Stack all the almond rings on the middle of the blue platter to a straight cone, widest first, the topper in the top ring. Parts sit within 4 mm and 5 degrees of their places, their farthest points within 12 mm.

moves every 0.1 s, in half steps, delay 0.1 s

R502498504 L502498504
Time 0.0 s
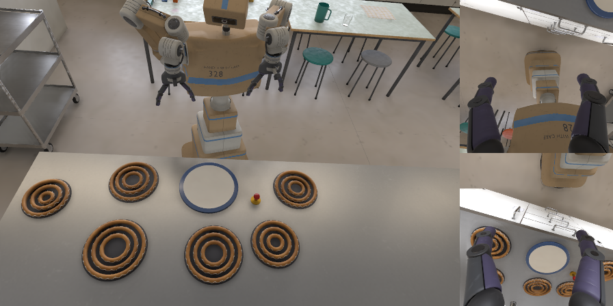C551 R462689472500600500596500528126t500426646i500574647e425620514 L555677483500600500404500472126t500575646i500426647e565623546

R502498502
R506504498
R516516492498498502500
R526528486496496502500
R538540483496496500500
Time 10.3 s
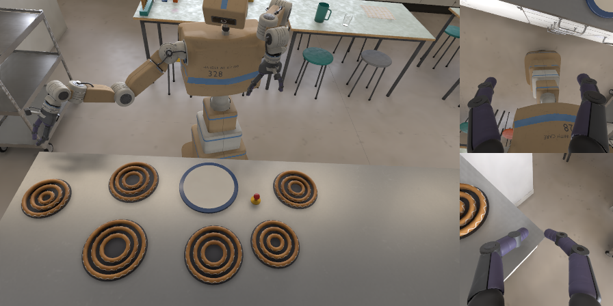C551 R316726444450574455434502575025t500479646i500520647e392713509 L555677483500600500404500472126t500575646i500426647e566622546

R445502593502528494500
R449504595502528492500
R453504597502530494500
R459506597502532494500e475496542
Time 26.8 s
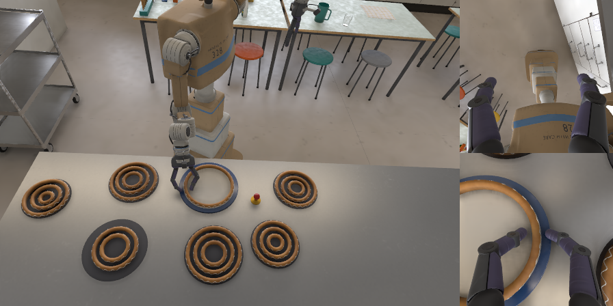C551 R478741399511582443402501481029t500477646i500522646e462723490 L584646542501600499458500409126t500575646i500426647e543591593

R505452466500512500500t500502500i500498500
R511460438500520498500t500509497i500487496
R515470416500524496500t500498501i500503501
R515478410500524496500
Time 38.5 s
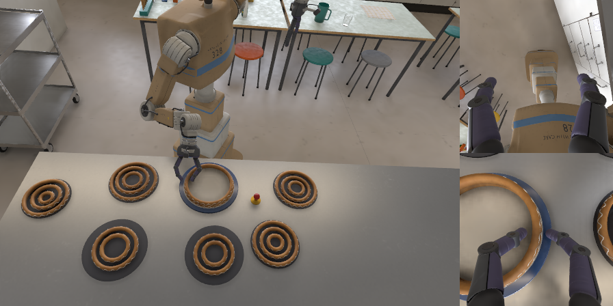C551 R478736409496582443400501507026t500478646i500521646e434716482 L584646542501600499458500409126t500575646i500426647e543591593

R441472443500498504500t500510497i500485495
R419484449500500504500t500496502i500507503
R402492469500500506500
R396500506500498508500
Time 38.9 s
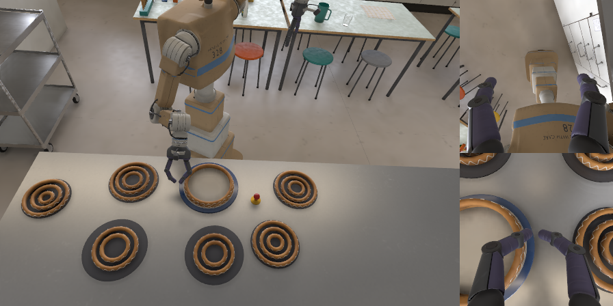C551 R465731398495582443400498506012t500484644i500513644e445720484 L584646542501600499458500409126t500575646i500426647e543591593

R403504539500498508500t500497501i500505501
R427508551498500506500
R449512549498502506500
R472508532
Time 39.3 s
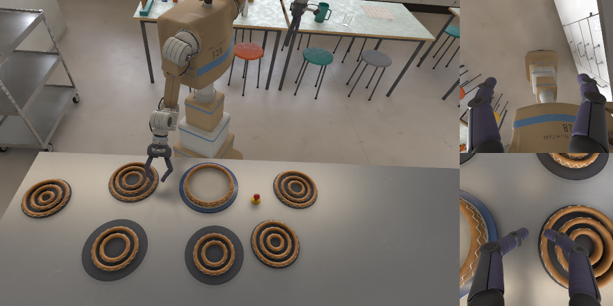C551 R448733405493582443400494504024t500479646i500520647e450723495 L584645543501600499458500409126t500575646i500426647e543591593

hold
hold
hold
R502518502
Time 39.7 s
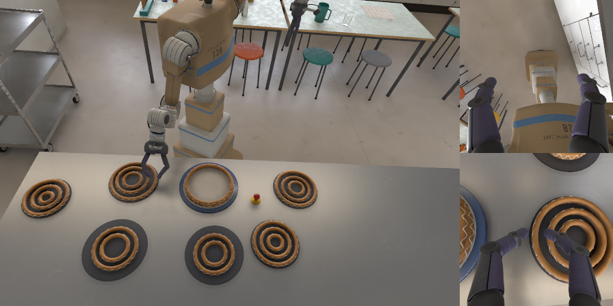C551 R445734408491582443400493505024t500479646i500520647e450723497 L584646542501600499458500409126t500575646i500426647e543591593

R504536502
R504540504
R500534504500500500500
R496524504
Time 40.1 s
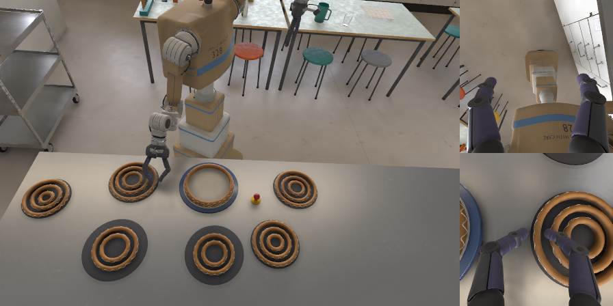C551 R446741408491582443400493505024t500479646i500520647e455724501 L584646542501600499458500409126t500575646i500426647e543591593

R494514502
R494508502
R498506502
R498504504
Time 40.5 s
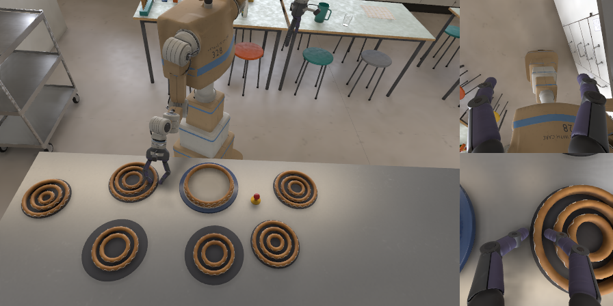C551 R446744407491582443400493505024t500479646i500520646e460724501 L584646542501600499458500409126t500575646i500426647e543591593

hold
hold
Rt500505500i500496500
hold
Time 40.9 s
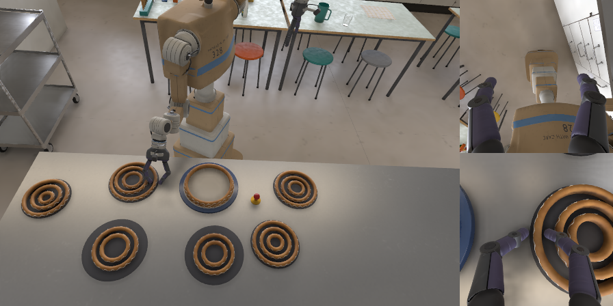C551 R446744408491581443400493505024t500480646i500520646e460724501 L584646542501600499458500409126t500575646i500426647e543591593

Ri500495500
Rt500505500i500495500
Rt500505500
Rt500505500i500495500
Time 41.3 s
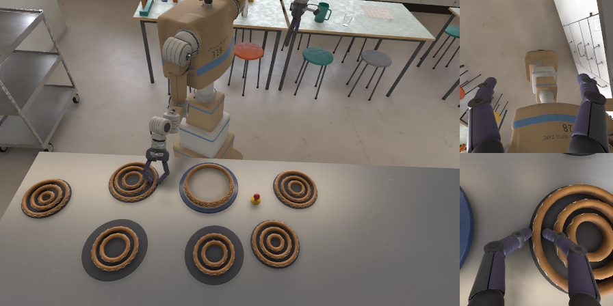C551 R445744408491581443400492505014t500486646i500517647e459724501 L584646542501600499458500409126t500575646i500426647e543591593

Rt500505500
Rt500505500i500495500
Rt500505498i500492497
Rt500517491i500474487
R500504502t500527482i500459474
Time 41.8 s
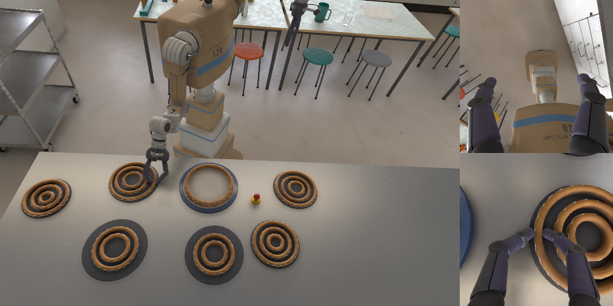C551 R445744408491581443400492505010t500490646i500516647e459724501 L584646543501600499458500409126t500575646i500426647e543591593

Rt500530480i500457471
hold
Ri500459473
hold
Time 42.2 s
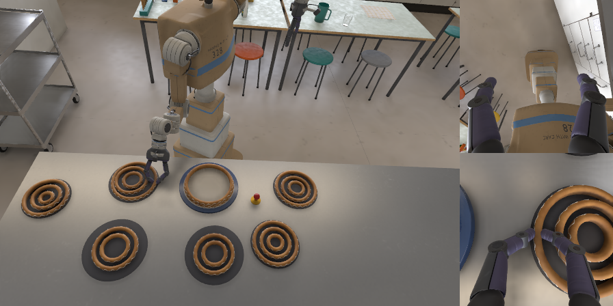C551 R446745407491582443400492505005t500491645i500513645e460724501 L584646542501600499458500409126t500575646i500426647e543591593

hold
R496490500500500506500
R498482500502500510500
R498476502500500514500
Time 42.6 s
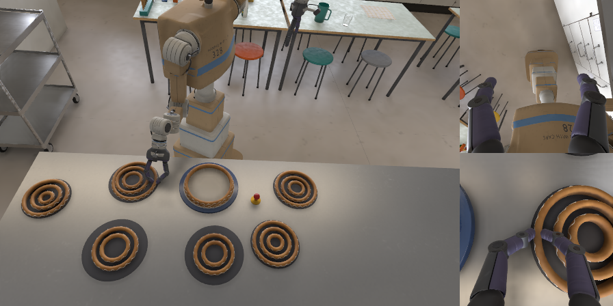C551 R445744407489581443401489505005t500492645i500513645e449723501 L584646542501600499458500409126t500575646i500426647e543591593

R502478504500500514500
R504478504502500514500
R504478504502498514500
R506476504502498514500t500526484i500457471
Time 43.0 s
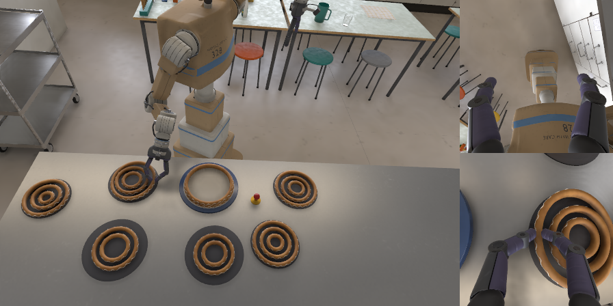C551 R445740407480580444402479505005t500493644i500515646e426714495 L584646542501600499458500409126t500575646i500426647e543591593

R514474502500494512500
R540470503500486508500
R572468505500474502500
R590470509500468500500
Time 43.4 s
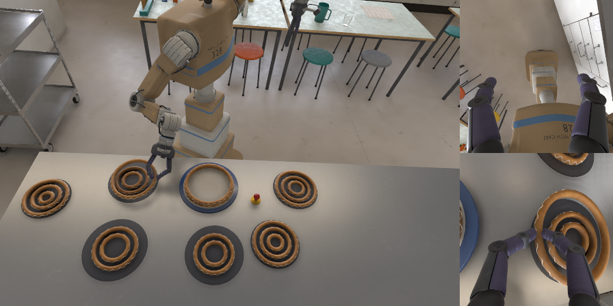C551 R451735407478579442404472498005t500493644i500515646e421710487 L584646542501600499458500409126t500575646i500426647e543591593

R600472514500464500500i500456469
R602476518500462500500
R602480524502462500500
R602484528500460498500
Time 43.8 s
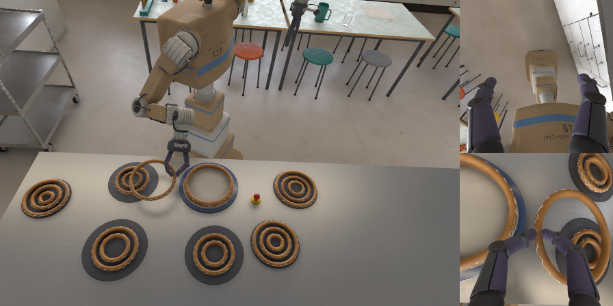C551 R473730410494579439408471473005t500493644i500515646e428712481 L584646542501600499458500409126t500575646i500426647e543591593

R600486528500462498500
R602488532500462498500
R601490534500462500500
R601494536500464500500
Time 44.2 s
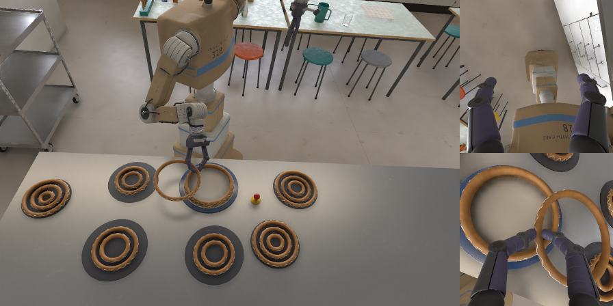C551 R495728415511579439419472449005t500493644i500515646e437715477 L584646542501600499458500409126t500575646i500426647e543591593

R599496536500466500500
R584498529500472498500
R562500523502480498500
R534500515t500525485
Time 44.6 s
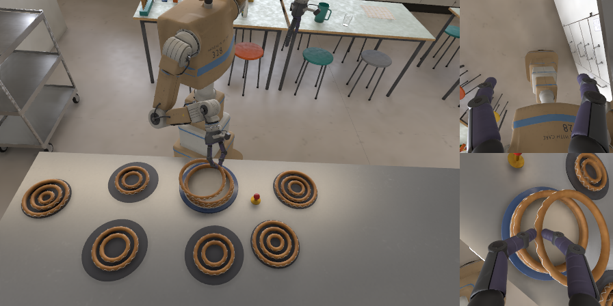C551 R514728421523579443432472433005t500493644i500515646e447717475 L584646542501600499458500409126t500575646i500426647e543591593

R512498506500496498500
hold
hold
R496510508490500504500
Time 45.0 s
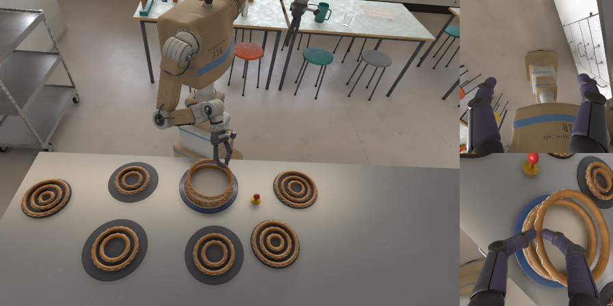C551 R517728422526579444434472430005t500493644i500515646e448717476 L584646542501600499458500409126t500575646i500426647e543591594

R496526512484500506500
R494532510488500502500
R496526506500498496500
R500512502512494490500
